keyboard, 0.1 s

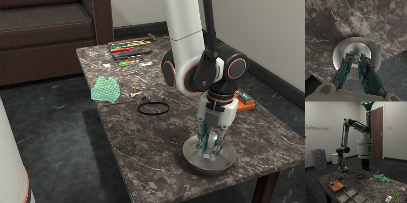R 149 532 597, -7 100 -3, 87 4 -48, 22. Camera 1000, 0 54 84, 100 1 0

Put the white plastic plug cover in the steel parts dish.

> f4 x6
